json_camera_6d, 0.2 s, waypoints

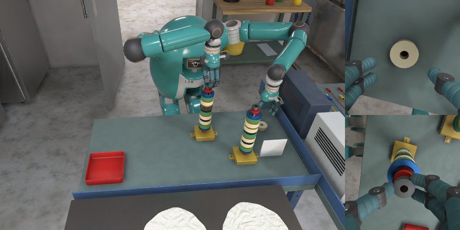R 152 -135 1121, 0 77 64, 37 59 -71, 20, tips 0 -18 145, 12 18 147, -12 18 146. L 453 -6 1301, 1 77 64, -94 23 -26, 68, tips 0 43 145, 12 -42 147, -12 -42 147. Base. Camera 913, -1 -77 -64
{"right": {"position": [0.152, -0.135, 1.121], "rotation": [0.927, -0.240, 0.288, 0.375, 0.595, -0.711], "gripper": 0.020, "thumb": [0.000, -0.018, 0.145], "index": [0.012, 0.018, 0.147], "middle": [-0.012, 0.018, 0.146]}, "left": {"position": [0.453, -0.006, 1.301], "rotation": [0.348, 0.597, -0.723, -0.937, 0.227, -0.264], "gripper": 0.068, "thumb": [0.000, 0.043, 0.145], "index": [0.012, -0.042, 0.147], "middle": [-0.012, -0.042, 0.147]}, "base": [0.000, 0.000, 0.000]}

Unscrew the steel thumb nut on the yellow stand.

{"right": {"position": [0.151, -0.137, 1.120], "rotation": [0.656, -0.481, 0.581, 0.754, 0.420, -0.505], "gripper": 0.005, "thumb": [0.000, 0.000, 0.137], "index": [0.012, 0.000, 0.140], "middle": [-0.012, 0.002, 0.140]}, "left": {"position": [0.453, -0.006, 1.301], "rotation": [0.348, 0.597, -0.723, -0.937, 0.226, -0.264], "gripper": 0.068, "thumb": [0.000, 0.043, 0.145], "index": [0.012, -0.042, 0.147], "middle": [-0.012, -0.042, 0.147]}, "base": [0.000, 0.000, 0.000]}
